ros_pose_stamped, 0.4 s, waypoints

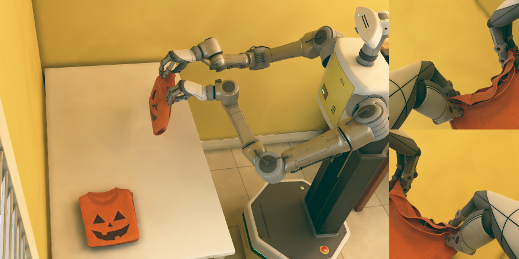R 760 -232 1065, 63 20 -75, 71 23 67, 2, tips 16 37 135, 26 55 136, 2 55 137, -11 48 131. L 748 -89 1066, 66 -10 -74, -73 11 -67, 2, tips 16 -38 135, 26 -54 136, 10 -58 138, -11 -52 132. Base. Camera 1003 1271 2365, -18 -66 -72, -98 14 12
right_pose: {position: {x: 0.7595, y: -0.2324, z: 1.0654}, orientation: {x: 0.552, y: 0.754, z: 0.288, w: 0.210}}
right_gripper: {position: 0.0017}
right_thumb: {thumb_x: 0.0163, thumb_y: 0.0373, thumb_z: 0.1349}
right_index: {index_x: 0.0257, index_y: 0.0550, index_z: 0.1360}
right_middle: {middle_x: 0.0015, middle_y: 0.0555, middle_z: 0.1367}
right_ring: {ring_x: -0.0111, ring_y: 0.0485, ring_z: 0.1305}
left_pose: {position: {x: 0.7478, y: -0.0886, z: 1.0662}, orientation: {x: -0.609, y: 0.707, z: -0.271, w: 0.236}}
left_gripper: {position: 0.0016}
left_thumb: {thumb_x: 0.0164, thumb_y: -0.0378, thumb_z: 0.1352}
left_index: {index_x: 0.0261, index_y: -0.0536, index_z: 0.1356}
left_middle: {middle_x: 0.0102, middle_y: -0.0577, middle_z: 0.1380}
left_ring: {ring_x: -0.0110, ring_y: -0.0519, ring_z: 0.1318}
base: {forward: 0.0000, left: 0.0000, turn_left: 0.000}

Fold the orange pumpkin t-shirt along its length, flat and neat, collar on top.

right_pose: {position: {x: 0.7610, y: -0.2326, z: 1.0680}, orientation: {x: 0.551, y: 0.754, z: 0.288, w: 0.211}}
right_gripper: {position: 0.0000}
right_thumb: {thumb_x: 0.0219, thumb_y: 0.0777, thumb_z: 0.1149}
right_index: {index_x: 0.0188, index_y: 0.0314, index_z: 0.1241}
right_middle: {middle_x: 0.0056, middle_y: 0.0412, middle_z: 0.1286}
right_ring: {ring_x: -0.0111, ring_y: 0.0513, ring_z: 0.1317}
left_pose: {position: {x: 0.7494, y: -0.0884, z: 1.0682}, orientation: {x: -0.610, y: 0.707, z: -0.271, w: 0.236}}
left_gripper: {position: 0.0000}
left_thumb: {thumb_x: 0.0224, thumb_y: -0.0803, thumb_z: 0.1141}
left_index: {index_x: 0.0188, index_y: -0.0311, index_z: 0.1243}
left_middle: {middle_x: 0.0050, middle_y: -0.0402, middle_z: 0.1289}
left_ring: {ring_x: -0.0110, ring_y: -0.0521, ring_z: 0.1313}
base: {forward: 0.0002, left: 0.0000, turn_left: 0.000}
